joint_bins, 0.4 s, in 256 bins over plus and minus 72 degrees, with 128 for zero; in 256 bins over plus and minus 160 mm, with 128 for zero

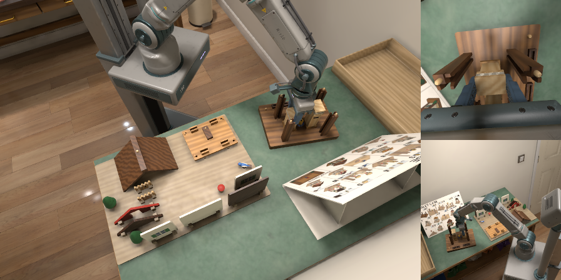R joints 6 39 -1 95 1 46 -38, 604 -64 98, 1 0 -100, -52 85 0, 47. Torso joints 555. Base. Camera 583 -628 841, -24 43 -87, 92 39 -6

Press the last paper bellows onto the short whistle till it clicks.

129 129 128 128 128 128 127 145 128 128 128 128
